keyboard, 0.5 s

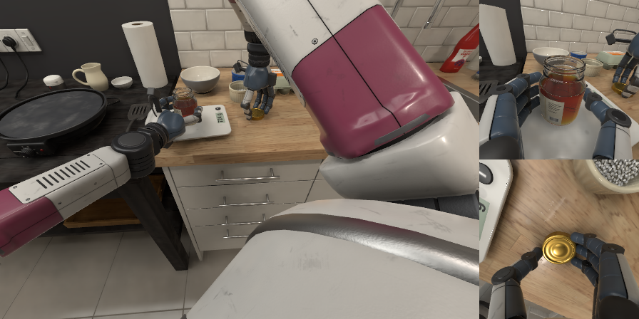R 54 341 573, 0 100 0, 65 0 76, 52, tips 0 -35 144, 23 27 146, 0 35 147, -23 26 146. L -163 299 512, 19 13 97, 98 0 -20, 64, tips 0 45 145, 23 -35 147, 0 -37 146, -23 -36 147. Camera 361, 0 70 71, 100 0 0

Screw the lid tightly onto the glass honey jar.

R> a3 r79 s1 q4 x15 L> x15
